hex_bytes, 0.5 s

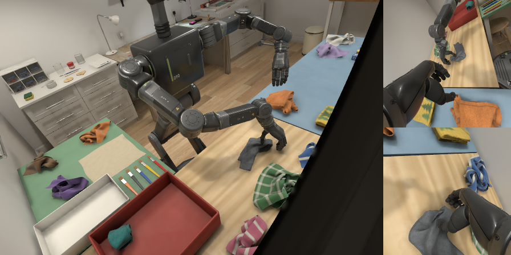R 244 794 757, -26 96 5, 94 27 -20, 59, tips 15 12 125, 21 87 125, 4 86 125, -12 83 122, -27 85 109. L 329 616 1014, -3 100 -8, 32 8 94, 44, tips 15 -17 124, 21 -76 126, 4 -77 125, -13 -77 122, -28 -79 109. Base. Camera 1619, -11 64 76, 99 17 0

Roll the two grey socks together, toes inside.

8008058018008008006AA7EF79A8007FA8007FD8007FC7FF8008118007FF80F7FF80080080080080080089A800800800800800800800800800800800800800800800800800800
